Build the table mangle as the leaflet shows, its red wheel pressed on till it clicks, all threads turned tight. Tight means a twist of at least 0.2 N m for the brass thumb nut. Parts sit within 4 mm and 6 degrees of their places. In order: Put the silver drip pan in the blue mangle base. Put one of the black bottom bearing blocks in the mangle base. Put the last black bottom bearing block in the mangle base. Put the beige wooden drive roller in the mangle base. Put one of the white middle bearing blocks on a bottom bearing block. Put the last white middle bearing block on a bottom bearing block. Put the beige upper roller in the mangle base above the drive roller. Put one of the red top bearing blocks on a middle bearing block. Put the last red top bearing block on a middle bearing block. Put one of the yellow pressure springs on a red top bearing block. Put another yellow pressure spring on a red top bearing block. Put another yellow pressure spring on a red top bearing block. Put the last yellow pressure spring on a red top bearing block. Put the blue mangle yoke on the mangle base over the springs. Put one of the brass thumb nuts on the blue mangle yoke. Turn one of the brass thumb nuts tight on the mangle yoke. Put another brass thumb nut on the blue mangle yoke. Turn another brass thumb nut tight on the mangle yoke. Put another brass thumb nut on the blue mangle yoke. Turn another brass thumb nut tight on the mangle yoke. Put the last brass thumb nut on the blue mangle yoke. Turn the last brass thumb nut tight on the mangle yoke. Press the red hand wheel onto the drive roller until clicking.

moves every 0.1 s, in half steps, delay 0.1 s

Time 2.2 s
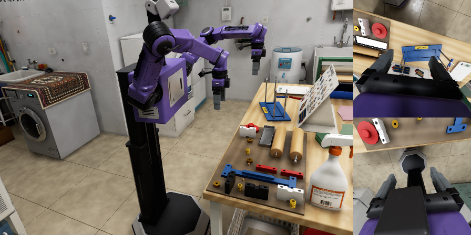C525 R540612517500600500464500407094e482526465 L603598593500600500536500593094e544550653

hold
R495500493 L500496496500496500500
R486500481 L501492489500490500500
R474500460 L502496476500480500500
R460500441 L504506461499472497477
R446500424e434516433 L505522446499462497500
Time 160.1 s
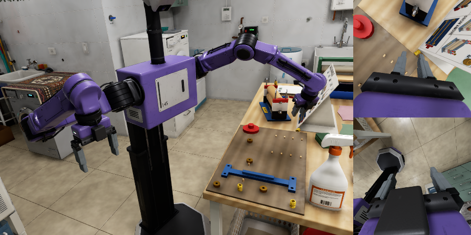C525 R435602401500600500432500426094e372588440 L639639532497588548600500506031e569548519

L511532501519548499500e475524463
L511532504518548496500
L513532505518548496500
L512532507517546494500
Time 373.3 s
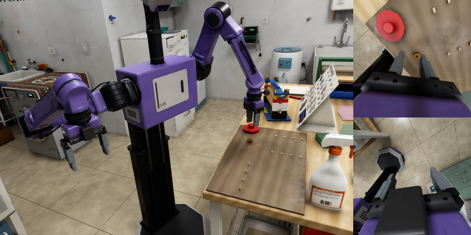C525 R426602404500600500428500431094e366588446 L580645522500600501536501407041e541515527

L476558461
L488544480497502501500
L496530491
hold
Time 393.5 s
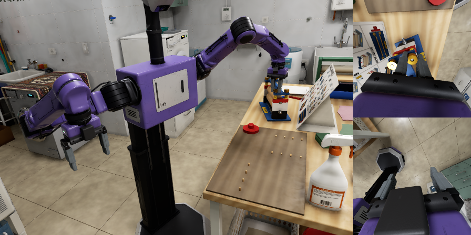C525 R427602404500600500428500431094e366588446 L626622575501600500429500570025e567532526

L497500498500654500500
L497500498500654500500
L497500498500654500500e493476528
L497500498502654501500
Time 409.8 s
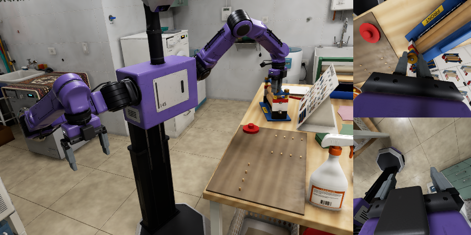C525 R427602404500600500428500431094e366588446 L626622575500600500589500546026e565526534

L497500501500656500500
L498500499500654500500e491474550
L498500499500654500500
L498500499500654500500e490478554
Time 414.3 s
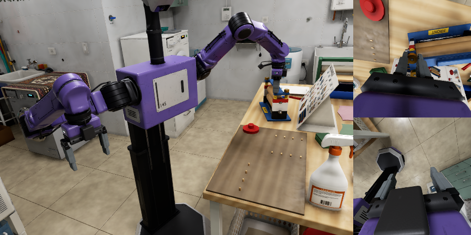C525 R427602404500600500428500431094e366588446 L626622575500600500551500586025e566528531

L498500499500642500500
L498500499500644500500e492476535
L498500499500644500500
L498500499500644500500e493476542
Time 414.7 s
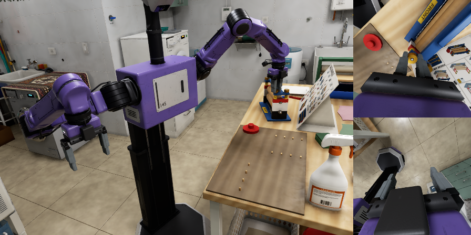C525 R427602404500600500428500431094e366588446 L626622575500600500596500527024e565525535

L498500499500644500500
L498500499500640500500e492478548
L498500499500618500500
L498500499499588502500
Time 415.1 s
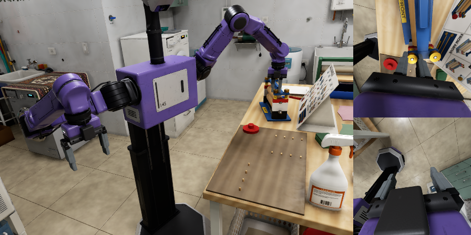C525 R427602404500600500428500431094e366588446 L626622575501600500588500452024e564521542

L498500499499552502500
hold
hold
hold
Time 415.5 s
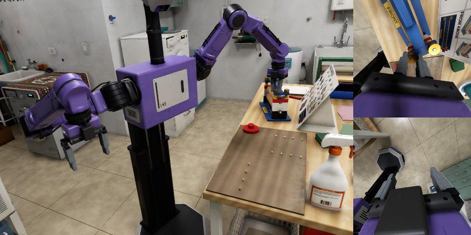C525 R427602404500600500428500431094e366588446 L626622575500600500571500429024e563519547

hold
L498500499500502500510
hold
hold
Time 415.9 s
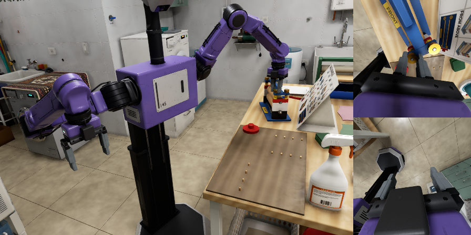C525 R427602404500600500428500431094e366588446 L626622575500600500570500428035e563519547

hold
L500496500
L502482501
L500464500500498500500e483490493
L498454499501490498500e477488483
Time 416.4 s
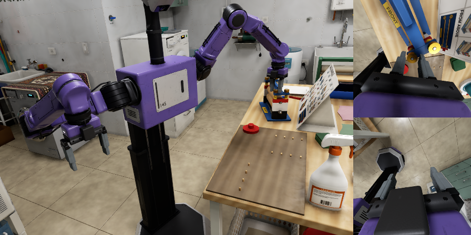C525 R427602404500600500428500431094e366588446 L626622574500600500570500428034e562519547

L493456496504478497500
L486468492506466494500
L480478487507458495500
L475488484508452493500
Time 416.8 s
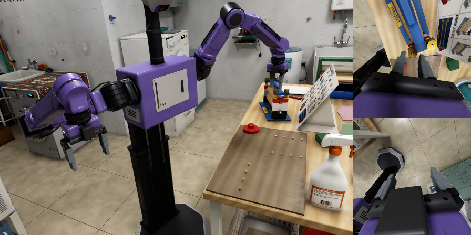C525 R427602404500600500428500431094e366588446 L625615574502600502576500435034e558517543

L473494483510450494500
L470500483512450495500
L469504482512450495516e474516435
L469506482511450497500e476520436
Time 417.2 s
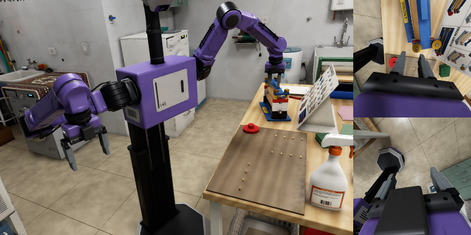C525 R427602404500600500428500431094e366588446 L621614571504600508590500457034e553517535

L469508482511450497500e478524437
L469510482510450499500
L469510482512450500500
L469510482512452500500
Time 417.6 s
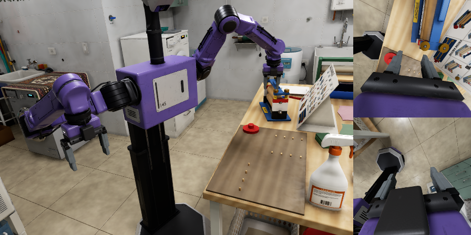C525 R427602404500600500428500431094e366588446 L616615568503599515599500484050e550520525

L469512482512452500500
L469514482511450501500
L469514482512450502500e490516474
L468514484511450504500e493504492
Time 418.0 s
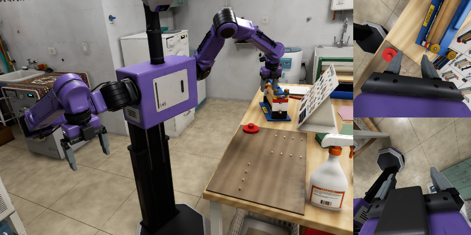C525 R427602404500600500428500431094e366588446 L611616566498598521599500510050e547524517

L468514484511450504500e495494504
L468516484511450504500e499490513
L470516483510452506500e505488516
L479512488507466504500e506492515
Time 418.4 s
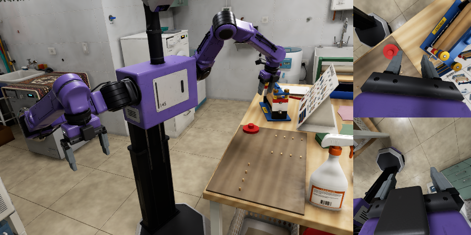C525 R427602404500600500428500431094e366588446 L606619563490596526593500537050e546525516

L488506493e504494509
L495502497502492501500
hold
hold
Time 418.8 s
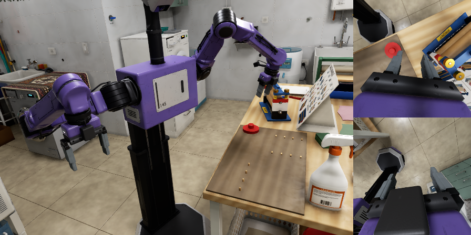C525 R427602404500600500428500431094e366588446 L603620561484595527586500551050e547524518

hold
L491506495503486502500
L483512490505470503500
L474516485508456507500
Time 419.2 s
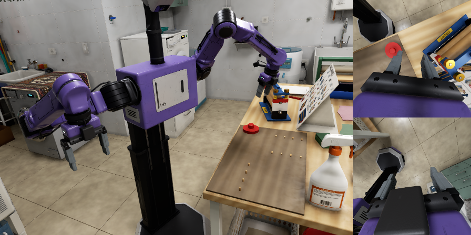C525 R427602404500600500428500431094e366588446 L603621561483595527584500554050e547524518

L471518482508452507500
L470520481509450509500
L470522481509450509500
L470524481508450511500
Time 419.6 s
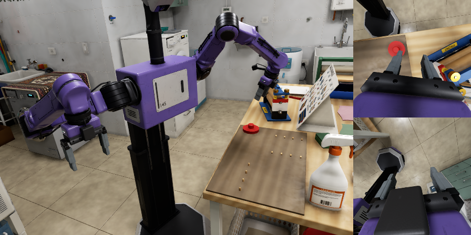C525 R427602404500600500428500431094e366588446 L598623558472593526567500574050e548526516

L471524482506450510500e524520495
L471524482506450510500
L474524481506450510500
L474524481505450512500
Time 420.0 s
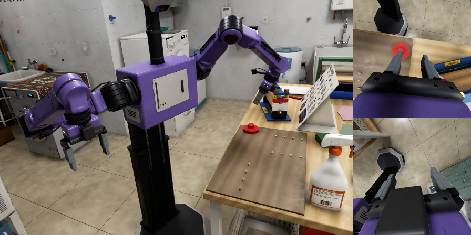C525 R427602404500600500428500431094e366588446 L593627555461590520545500589050e552530515

L474526481503450511500
L476528482502450513500
L477528483500450512500e535512515
L480528482500450512500
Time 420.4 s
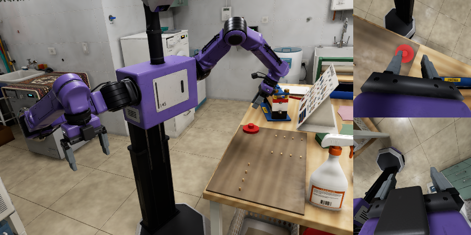C525 R427602404500600500428500431094e366588446 L590631552451587509519500598050e557531516

L483530481500450512500
L483532481500450512500
L485532482498450512500
L485532485498450512500
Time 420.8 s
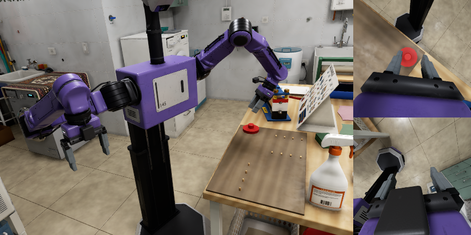C525 R427602404500600500428500431094e366588446 L587636549445583495491500600050e563534520

L489532487496450511500e539514533
L491536488497458510500
L494538490498466508500
L495540493
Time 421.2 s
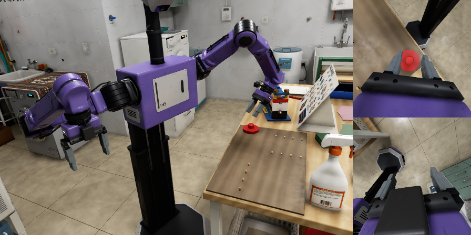C525 R427602404500600500428500431094e366588446 L585642547443580479466500594050e569536525

L497538496499488502500
L498530499
L500520500
hold
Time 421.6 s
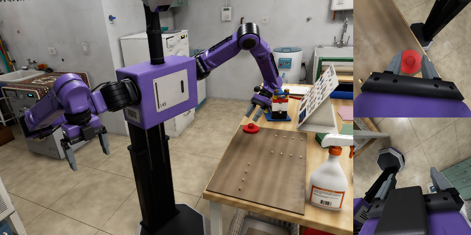C525 R427602404500600500428500431094e366588446 L584647546443579475459500591050e573539527

L500504500
hold
hold
L500518500
L500534500
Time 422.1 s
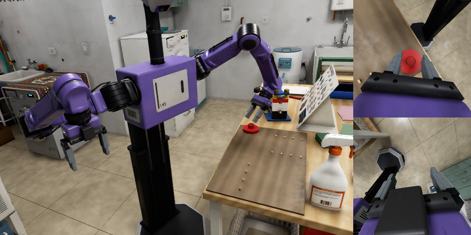C525 R427602404500600500428500431094e366588446 L584648546444579475459500591050e574540527

L500550500500502500500
L500552500e522538494
L500544500
L499532502
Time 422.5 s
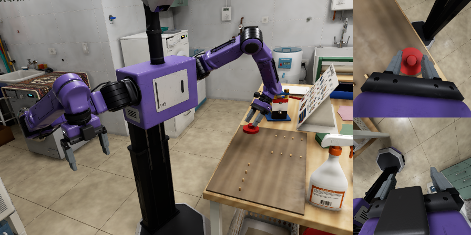C525 R427602404500600500428500431094e366588446 L584655546443579475460500592050e577544527

L500518500
hold
hold
L500500500501500498468
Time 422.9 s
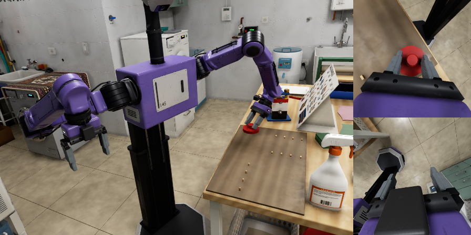C525 R427602404500600500428500431094e366588446 L584658546443579475460500592050e579547527

hold
hold
hold
hold
hold
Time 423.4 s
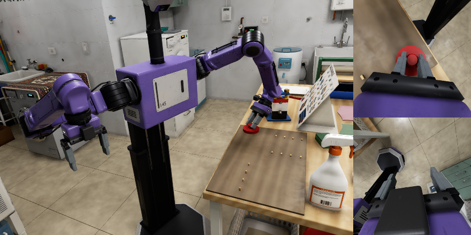C525 R427602404500600500428500431094e366588446 L584659546444579476460500592031e578547527

Le505490519
Le513472555
Le518458590
Le520456612
Le519462623
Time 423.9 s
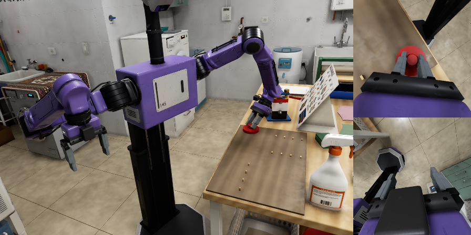C525 R427602403500600500428500431094e366588446 L584659546444579476460500592031e580544533

Le514470627
Le510480629
Le506492629
Le501502626
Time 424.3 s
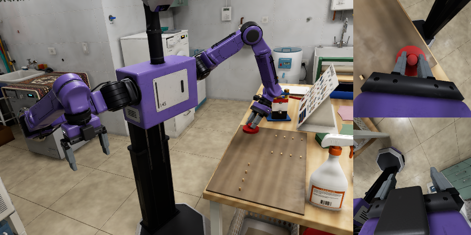C525 R427602404500600500428500431094e366588446 L584659546444579476460500592031e582538552

L502498501e496510622
L502488501501498498500e490500588
L503476499503496495500e482484549
L509466500507490488500e469460515
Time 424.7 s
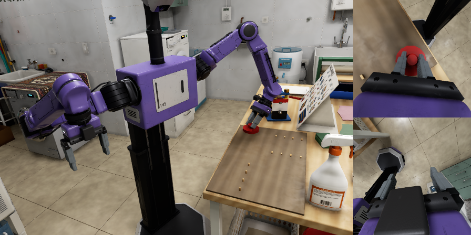C525 R427602404500600500428500431094e366588446 L584658546444579475460500592031e582539571

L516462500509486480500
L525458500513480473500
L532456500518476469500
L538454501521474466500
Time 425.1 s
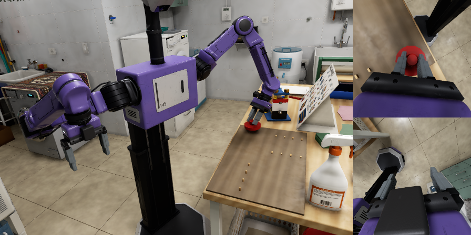C525 R427602403500600500428500431094e366588446 L587653546453585476454500589031e576531573

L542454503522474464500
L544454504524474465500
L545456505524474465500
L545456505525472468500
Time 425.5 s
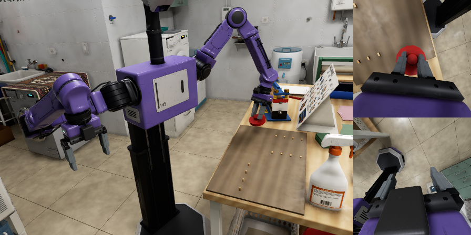C525 R427602404500600500428500431094e366588446 L593646546473594481442500581028e567521566

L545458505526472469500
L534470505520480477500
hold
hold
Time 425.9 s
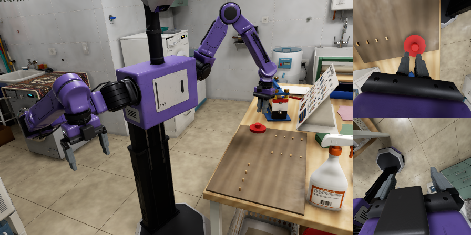C525 R427602404500600500428500431094e366588446 L600639547492599492430500572018e558515555

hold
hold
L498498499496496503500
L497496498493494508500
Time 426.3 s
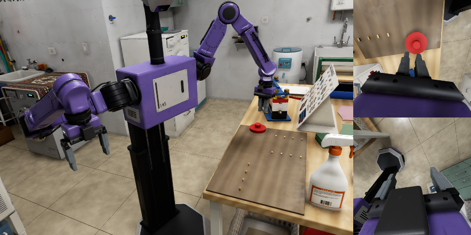C525 R427602404500600500428500431094e366588446 L601638548494600494429500571018e557514554

L491498500487488511500
L487502499482484515500
L484508500478478520500
L483510497474476522500e527518554
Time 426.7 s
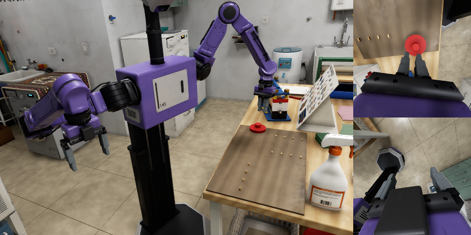C525 R427602403500600500428500431094e366588446 L600638547490599488426501567018e558515558

L483514497471474523500e531522547
L484514496471474523500e530524540
L487516495470474520500e531526538
L490516494469474519500e531528538
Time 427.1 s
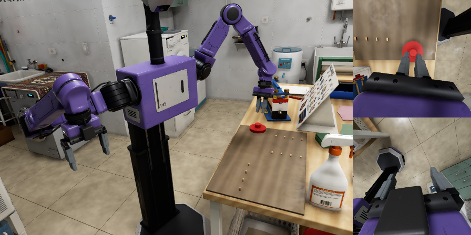C525 R427602404500600500428500431094e366588446 L597640547481594472417500556018e562518566

L491516495467474518500e531530538
L493516496468474516500e531532538
L496518495472478514500e529532534
L496522495478482511500e527532529
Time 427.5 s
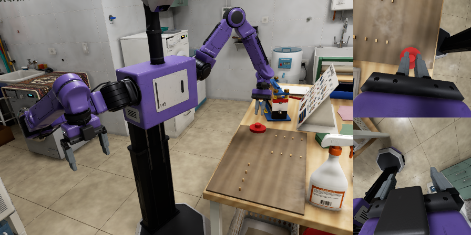C525 R427602404500600500428500431094e366588446 L595642546477585453410500544018e567522572

L497526498485488506500e525528516
L498528499492494502532e523524504
L500522500e518516492
L500516500e514510487
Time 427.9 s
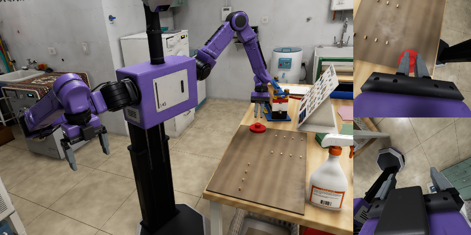C525 R427602404500600500428500431094e366588446 L595646546478579443407500536023e571527575

hold
hold
hold
hold
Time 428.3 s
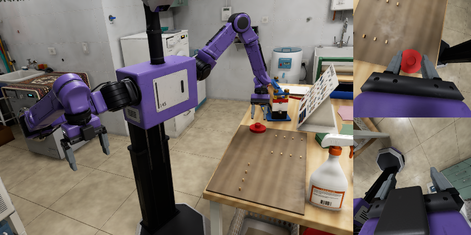C525 R427602404500600500428500431094e366588446 L595648546478579442407500536050e573528573

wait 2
L498516499
L497532498
L497548498
L498550499
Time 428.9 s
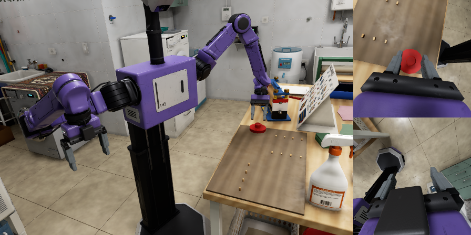C525 R426602404500600500428500431094e366588446 L595650545478579442407500536050e574530574

L500542500
L500530500
hold
hold
